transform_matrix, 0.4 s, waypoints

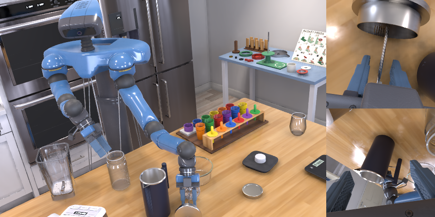R 627 349 267, 17 58 -79, -89 -26 -38, 94. L 635 696 44, 46 9 -88, 20 -98 0, 36. Base. Camera 1701 1037 1049, -84 -32 -44, -30 95 -11
right matrix: 0.431 -0.886 0.172 0.627 -0.769 -0.261 0.583 0.349 -0.472 -0.384 -0.794 0.267; gripper: 0.094
left matrix: 0.864 0.204 0.460 0.635 0.181 -0.979 0.095 0.696 0.470 0.001 -0.883 0.044; gripper: 0.036
base: 0.000 0.000 0.000

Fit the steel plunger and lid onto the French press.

right matrix: 0.431 -0.886 0.171 0.627 -0.769 -0.261 0.584 0.349 -0.472 -0.383 -0.794 0.267
left matrix: 0.864 0.204 0.460 0.635 0.181 -0.979 0.095 0.697 0.470 0.001 -0.883 0.044; gripper: 0.001
